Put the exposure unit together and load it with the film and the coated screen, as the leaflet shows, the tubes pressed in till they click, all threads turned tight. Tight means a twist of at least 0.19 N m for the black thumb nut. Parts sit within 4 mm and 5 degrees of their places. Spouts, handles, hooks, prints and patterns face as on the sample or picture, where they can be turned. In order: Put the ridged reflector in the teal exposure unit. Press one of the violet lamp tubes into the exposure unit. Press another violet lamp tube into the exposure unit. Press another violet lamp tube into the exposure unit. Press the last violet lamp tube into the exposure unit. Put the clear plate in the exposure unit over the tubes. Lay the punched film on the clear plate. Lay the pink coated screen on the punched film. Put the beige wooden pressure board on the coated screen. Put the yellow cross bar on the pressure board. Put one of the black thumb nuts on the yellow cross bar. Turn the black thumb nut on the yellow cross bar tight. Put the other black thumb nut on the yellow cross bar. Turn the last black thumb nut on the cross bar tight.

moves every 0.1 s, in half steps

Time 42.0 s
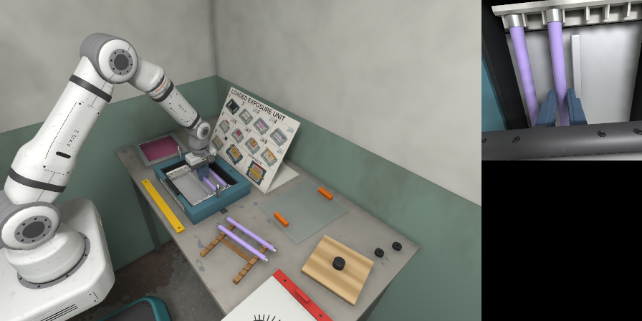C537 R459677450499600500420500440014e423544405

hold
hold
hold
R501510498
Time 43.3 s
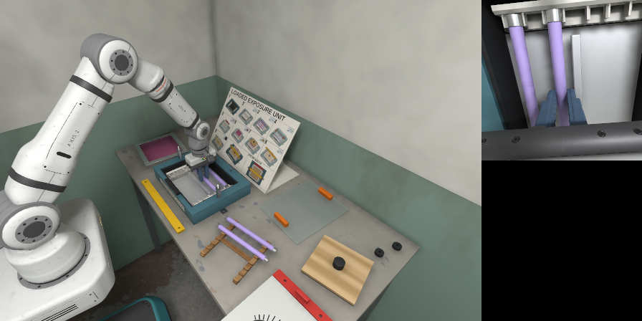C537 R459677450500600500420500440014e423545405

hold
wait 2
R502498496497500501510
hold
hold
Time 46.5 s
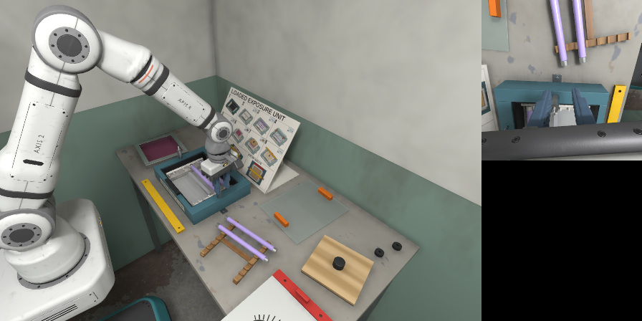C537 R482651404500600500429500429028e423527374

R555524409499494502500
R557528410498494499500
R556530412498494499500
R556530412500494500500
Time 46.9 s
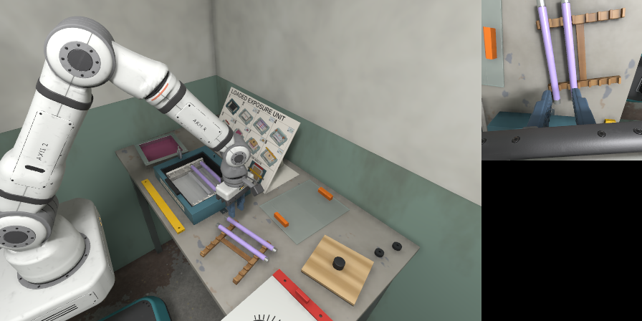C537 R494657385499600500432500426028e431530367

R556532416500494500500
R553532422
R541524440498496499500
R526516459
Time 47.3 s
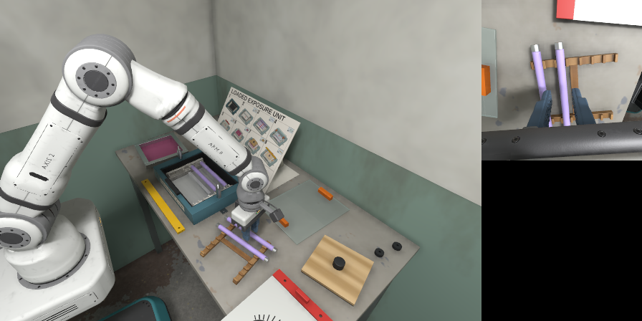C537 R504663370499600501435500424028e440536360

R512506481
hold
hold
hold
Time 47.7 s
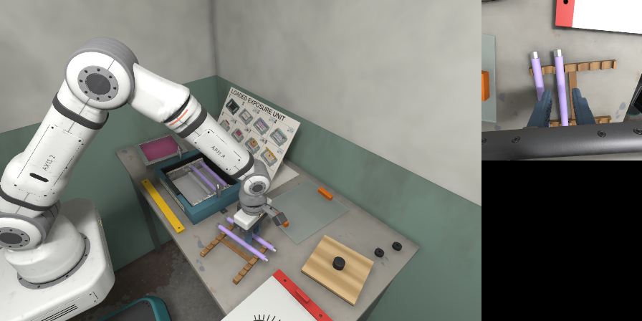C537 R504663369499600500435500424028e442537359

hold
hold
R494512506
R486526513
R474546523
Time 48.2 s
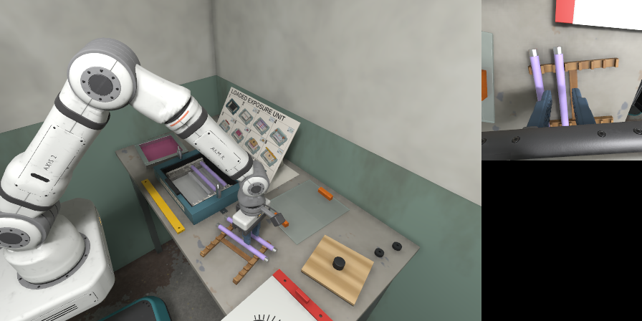C537 R503666370499600500435500424028e442538360

R469558529
R470556527
R476544519
R482530513
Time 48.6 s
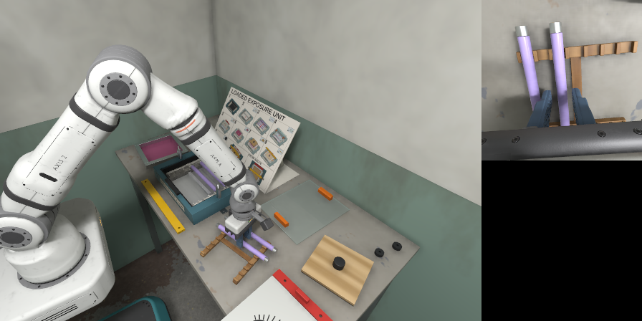C537 R497677375499600500435499424028e446542364

R488518510
R494510506
R497504501
hold
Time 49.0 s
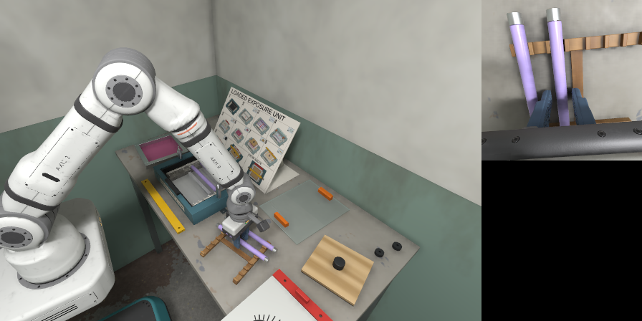C537 R496680377499600500435500424028e447543365

R501498498500500500471
hold
R500500500
hold
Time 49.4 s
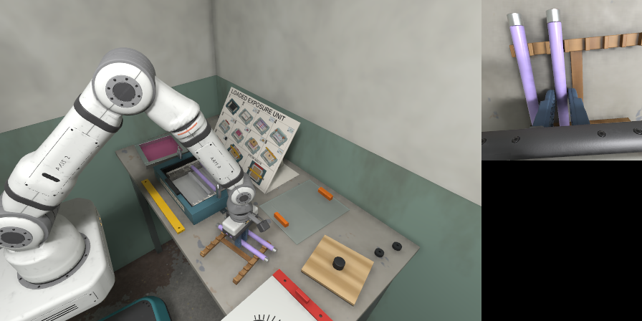C537 R496680377499600500435500424016e447543365

hold
hold
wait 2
R500482500
R496464503
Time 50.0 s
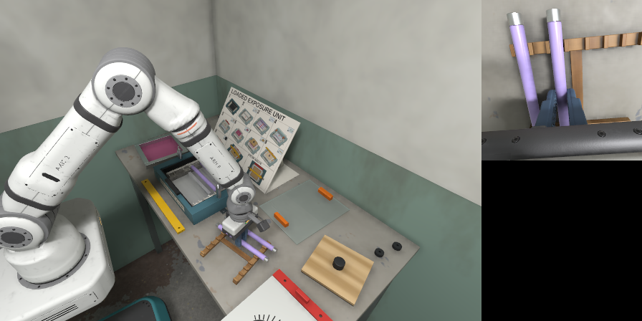C537 R496679377499600500435500424014e446542365

R480442521500502500500
R460430542500506500500
R445430561500508500500
R436442570500510500500
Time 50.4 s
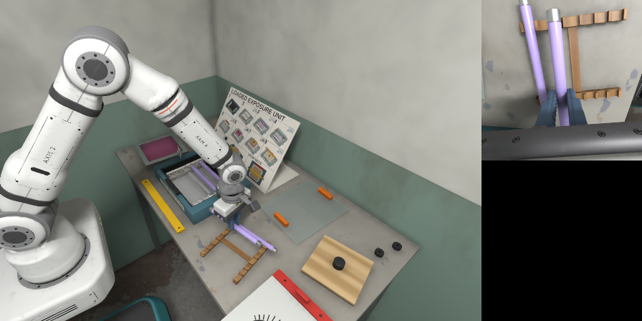C537 R489665385500600500432500426014e435533367

R432454577500510500500
R431462583502508501500
R431468588502506501500
R430474590501508503500
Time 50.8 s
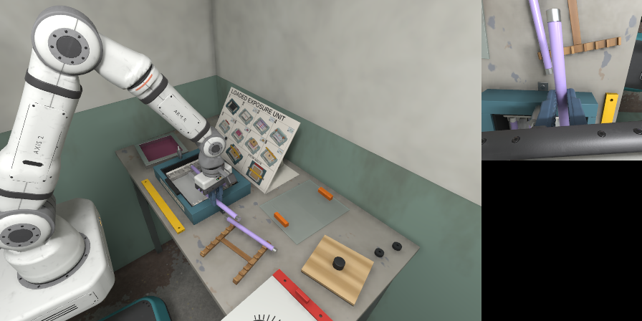C537 R475657402500600500428500431014e422527373

R433480591501508503500
R437482593502508501500
R440482597500508500500
R440482597500508500500
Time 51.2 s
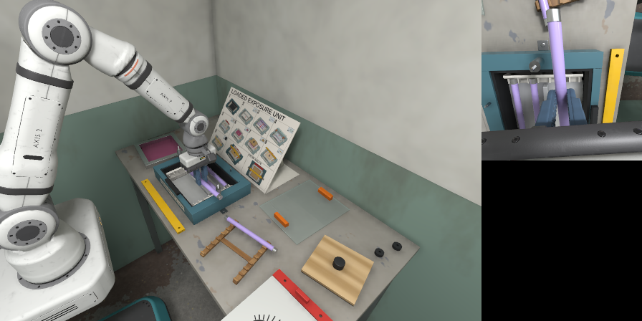C537 R461653421500600499424499435014e414525381

R444484597502506501500
R450484591502506501500
R461488570502506501500
R473492547
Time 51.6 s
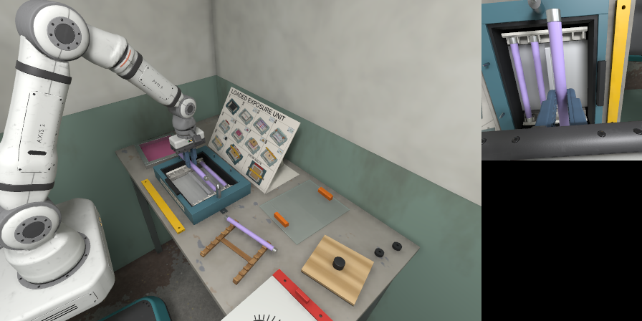C537 R451650440500600499421499439014e409526388

R488496523
hold
hold
hold
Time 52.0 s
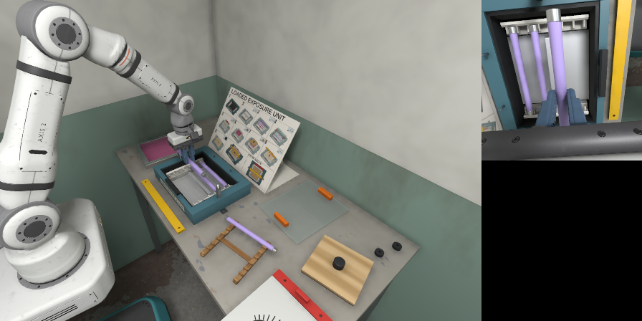C537 R449649443499600500421500439014e408526389

R500514500
R499530502502500501500
R499556502504500505500
R499574502506500506500
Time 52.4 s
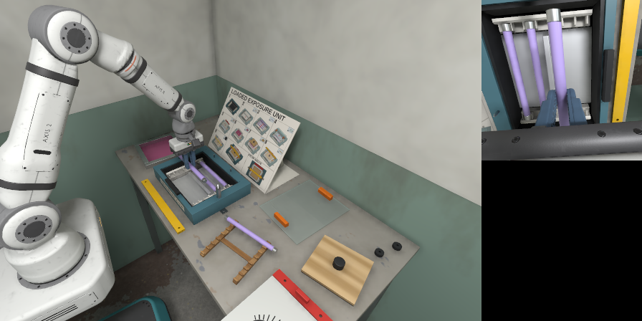C537 R449658443497600502421499439014e411529392

R499582502506500506500
R499574502505500503500
R500554500504502502500
R501536498
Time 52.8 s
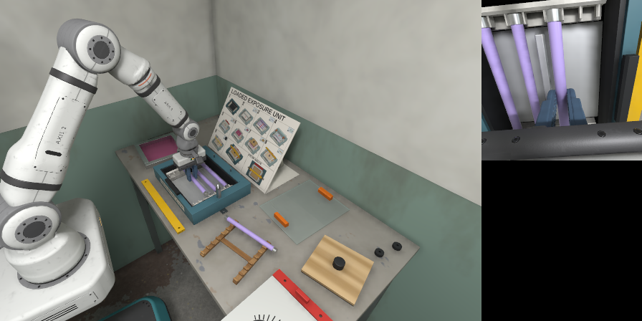C537 R449672443495600505420499440014e418536399

R502522496
R503516495
R502514496497498496500
R500516500494498494500
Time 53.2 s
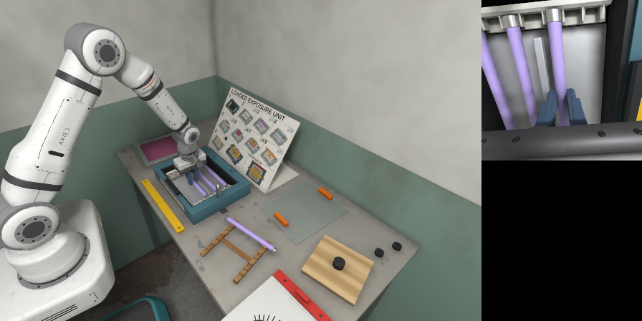C537 R449675442497600504420500439014e419538400

R500514500492500494500
R502510501494502494500
R500504500
hold
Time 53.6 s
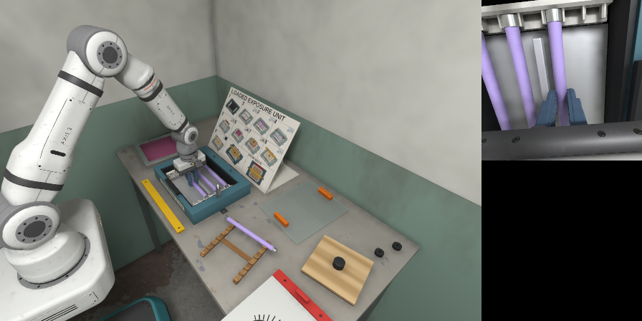C537 R450677443500600500420500440014e419540403

hold
R500512500
R498520499
R498524499
hold
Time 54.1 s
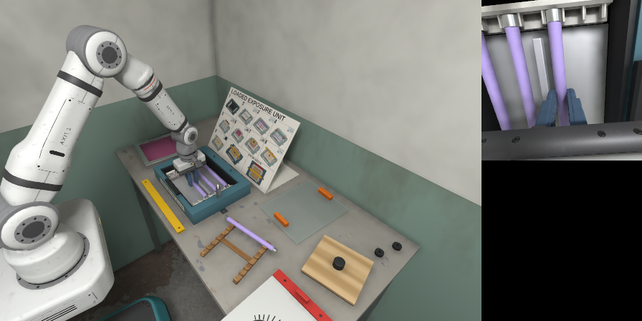C537 R450677443500600501420501440014e419540403

hold
R498522499
R499514497
R499504497
R499500497
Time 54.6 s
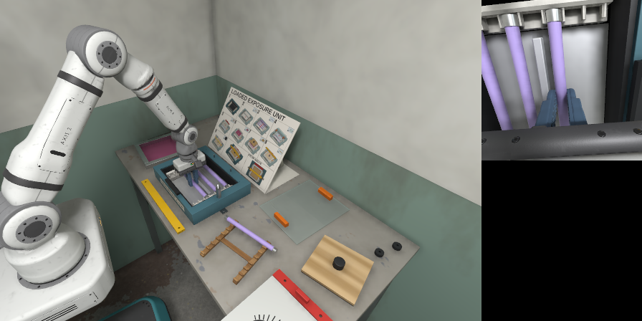C537 R449677443500600501420500440014e419540403

R499498497
R499496497
hold
hold
R499498497
R499500497497500501510
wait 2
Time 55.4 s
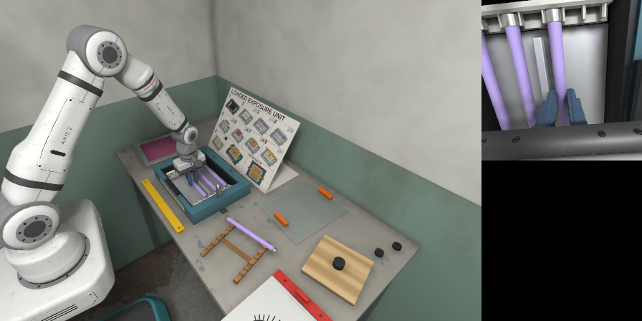C537 R449677443500600500420500440015e419540403

hold
hold
hold
R500486500
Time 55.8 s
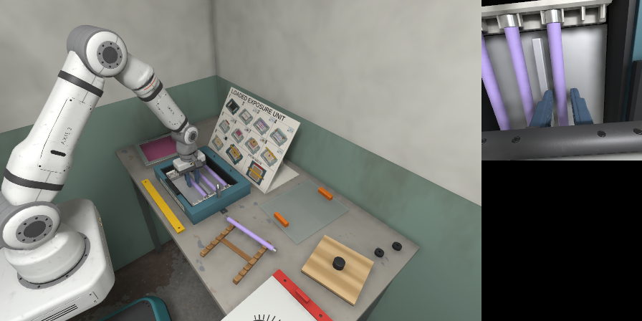C537 R449677442500600499420499440024e419540403

R501468498
R506448489503498495500
R511440474504494488504
R522446446504490480500
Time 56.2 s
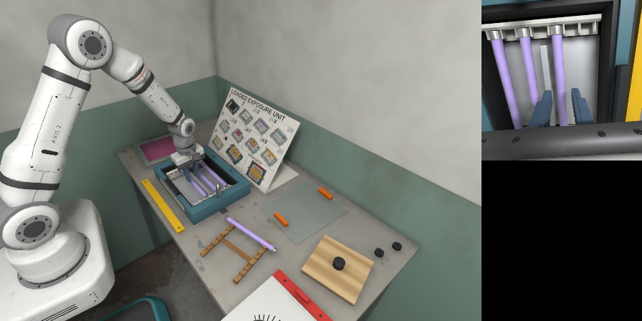C537 R451666439505600501422505438028e415533397

R533460420502488474500
R542474407502488474500
R548482405503488477500
R551490407506490480500
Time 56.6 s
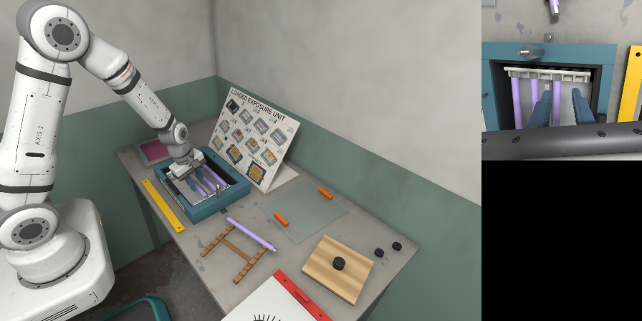C537 R460661420523597505430520431028e412525384

R555494409508492481500
R561498415510496485500
R565500419512498490500
R570502424513498493500
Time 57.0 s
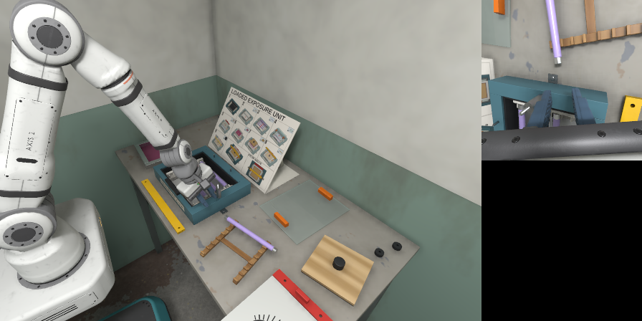C537 R472661402531594514434532432028e416523373

R572504427513498493500
R575504431514498496500
R577504432515498497500
R579506431514496499500
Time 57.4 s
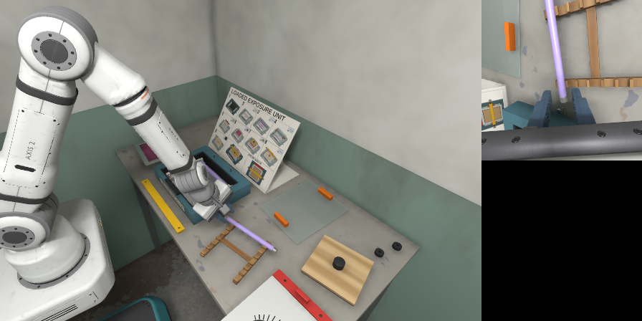C537 R488663387534591525437541435028e426526363

R579508433513492498500
R577510437512490499500
R572508441511490501500
R556506455507490499500
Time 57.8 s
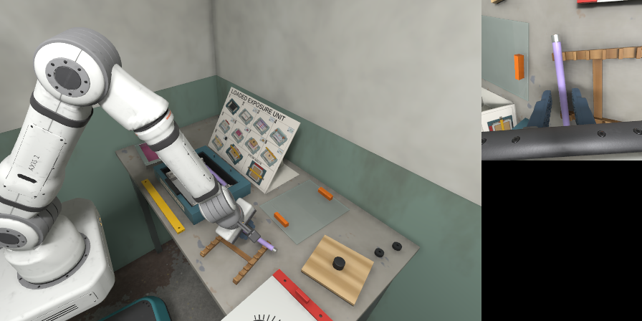C537 R503665374532588535441547435028e437532352

R537504470503492499500
R516502486501496498500
hold
R500500500
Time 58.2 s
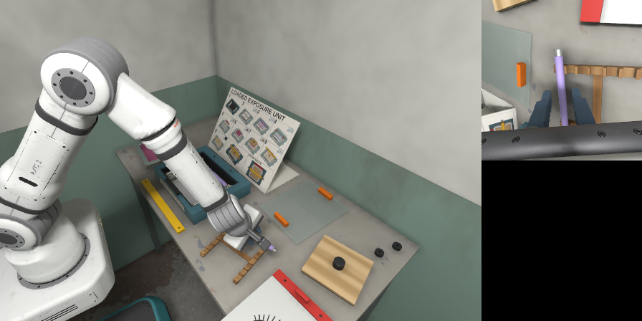C537 R506665372531588537443548434028e440534349

hold
hold
R498508508
R496520520
R491538538
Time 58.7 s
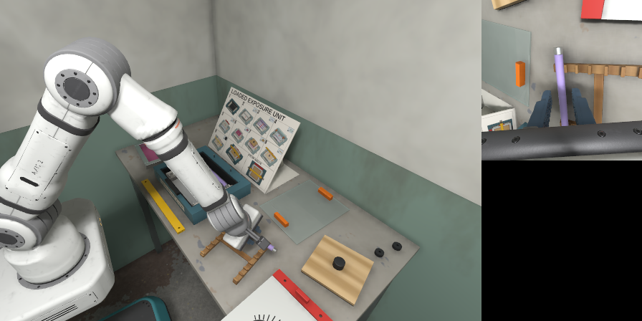C537 R506667373531588537443548434028e441535350

R487550550
R486550547
R489540537
R493526526
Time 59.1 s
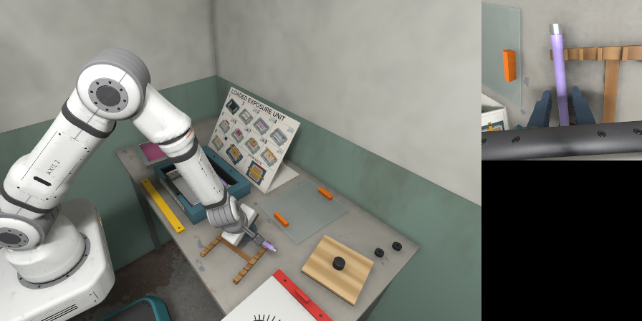C537 R504677383531588536443548433028e447541357

R495518518
R497508510
hold
hold
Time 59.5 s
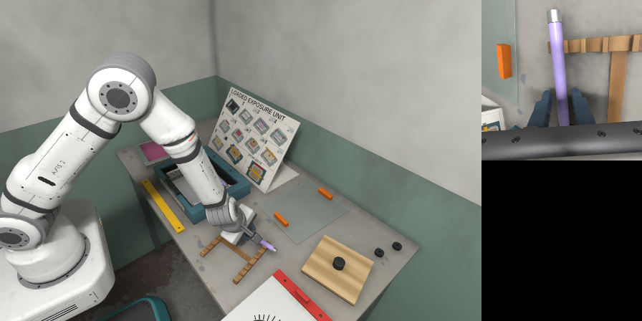C537 R503679385531588537443548433028e448543358

R501500498502500501471
hold
R500500500500500500500
hold
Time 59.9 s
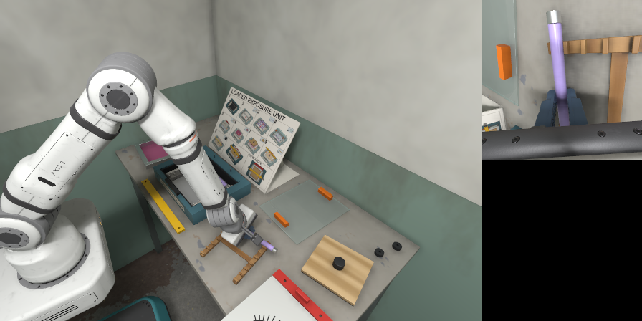C537 R503680385531587537443548434015e448543358

hold
hold
R500484500
R497466501
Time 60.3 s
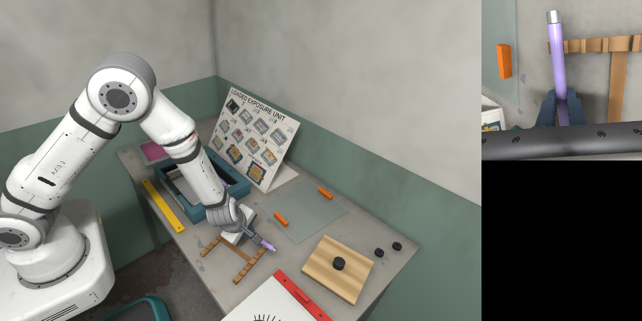C537 R503679385531588537443548434014e447542358

R485444503496506495500
R469428506490512493500
R446426517485516494500
R429436523480518499500
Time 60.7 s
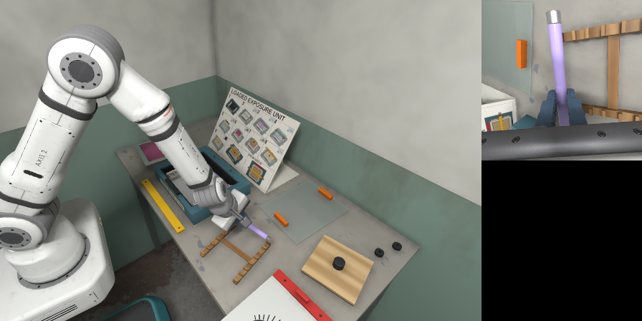C537 R497665387537588529440546435014e433531361

R418452536478516502500
R416464548482512504500
R417472558486508506500
R421478564486504509500
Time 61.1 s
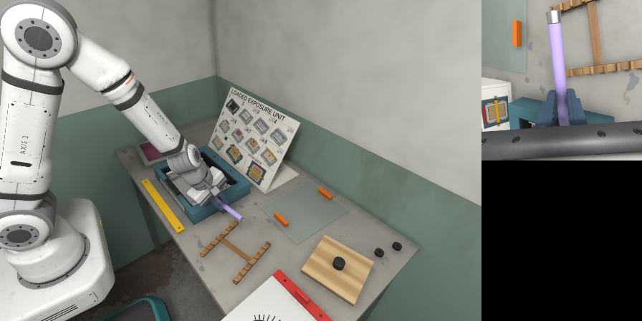C537 R480656396537592513433536435014e416522367

R420482571489502512500
R422486574491500513500
R424488575492502516500
R423488577492504519500
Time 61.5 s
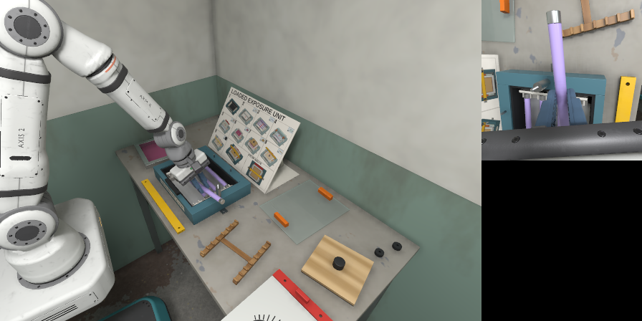C537 R464653411529596505429525434014e406520374

R424488580495504522500
R425490578496506525500
R429490578497508528500
R434492574498508529500
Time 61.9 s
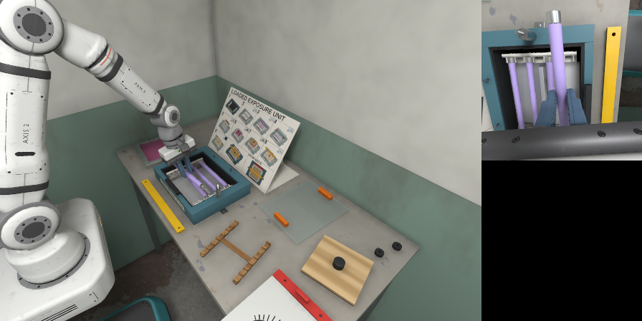C537 R448650427512599500423510437014e403521380

R450494555499506524500
R470496536501504516500
R487498516502502510500
R497500505
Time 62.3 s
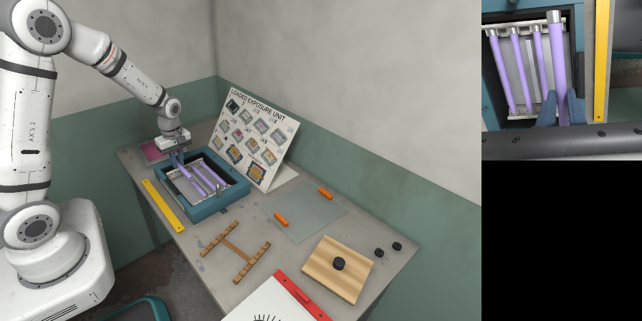C537 R440649436499600500421499439014e403523384

hold
hold
hold
hold
R500514500
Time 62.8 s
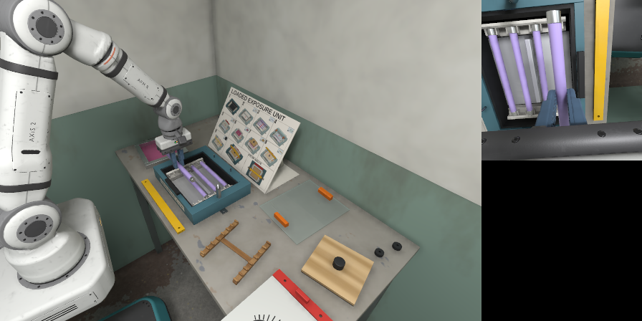C537 R441649436499600500421499439014e403523385

R500532500502502501500
R499558502505500503500
R499576502507500504500
R499580502506500506500
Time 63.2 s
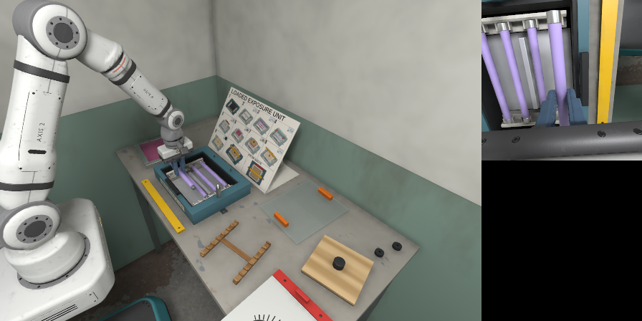C537 R440660436497600503420500439014e408527390

R500572500504500505500
R500554500504500502500
R498536499
R501522498
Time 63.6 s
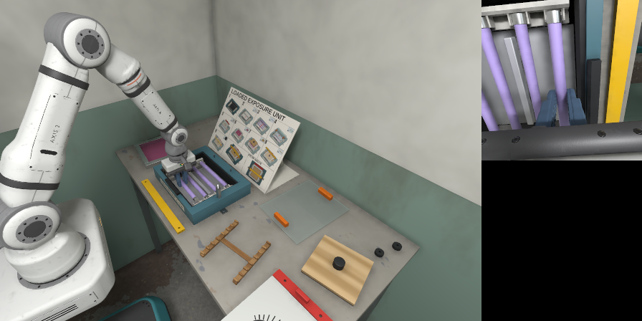C537 R440672436495600505420499440014e414533397

R503516495
R503516495496500498500
R501516498494500494500
R499512502492500494500
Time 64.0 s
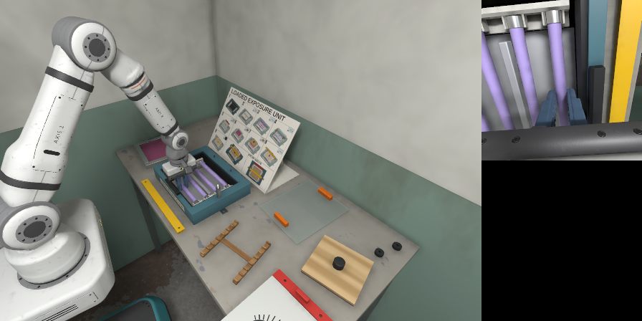C537 R441676436497600503420499440014e415535399

R499508502494500494500
R500504500
R500502500498500499500
hold
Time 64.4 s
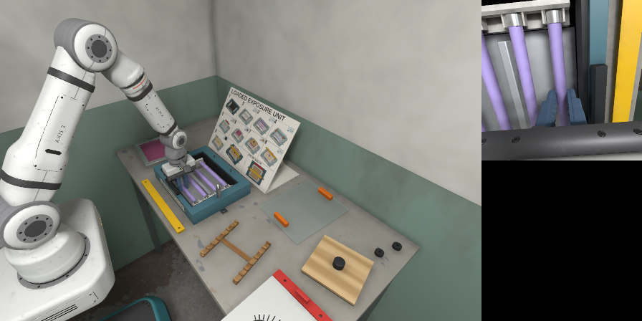C537 R441677436499600500420499440014e415536401

hold
R500512500
R500520500
R501522498
